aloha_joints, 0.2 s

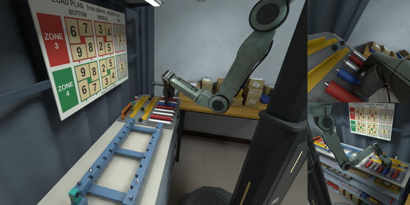R joints -28 9 101 -35 -91 60, 580 138 915, 3 -2 -100, 78 -62 4, 20, tips 19 29 149, 20 83 150, 8 52 90, -13 49 80. Torso joints 741. Base. Camera -343 676 1385, 83 -38 -41, -41 -91 2
[-0.487, 0.158, 1.758, -0.617, -1.593, 1.044, 0.17, 0.019, 0.029, 0.149, 0.020, 0.083, 0.150, 0.008, 0.052, 0.090, -0.013, 0.049, 0.080, 0.741, 0.000, 0.000, 0.000]

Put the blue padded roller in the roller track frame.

[-0.482, 0.159, 1.731, -0.615, -1.583, 1.057, 0.17, 0.019, 0.028, 0.149, 0.020, 0.083, 0.150, 0.008, 0.052, 0.090, -0.013, 0.049, 0.079, 0.741, 0.000, 0.000, 0.000]
